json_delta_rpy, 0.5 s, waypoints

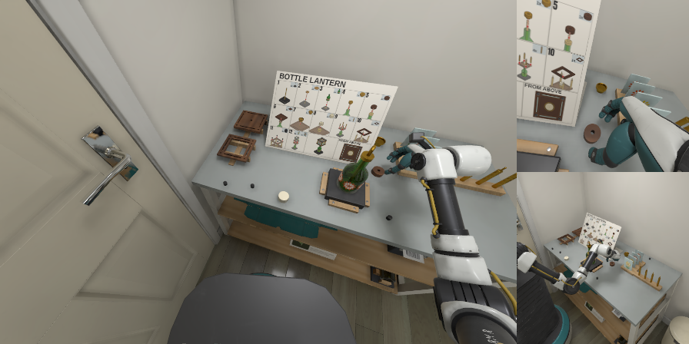R 578 -441 796, 16 30 -94, 87 -49 -1, 56, tips 15 11 125, 24 82 126, 6 82 125, -10 40 66, -21 39 59. Base. Head 4 46. Camera 137 1 1320, 59 5 -81, 7 -100 -1

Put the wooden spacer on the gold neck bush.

{"arm": {"position": {"x": 14.0, "y": -6.5, "z": -27.8}, "rotation": {"roll": -0.4, "pitch": -0.4, "yaw": -0.9}, "grip": 0.59, "thumb": {"thumb_x": 0.1, "thumb_y": 0.5, "thumb_z": 0.0}, "index": {"index_x": 0.0, "index_y": 0.2, "index_z": 0.0}, "ring": {"ring_x": 0.0, "ring_y": 0.0, "ring_z": 0.1}, "little": {"little_x": 0.2, "little_y": 0.0, "little_z": 0.0}}}
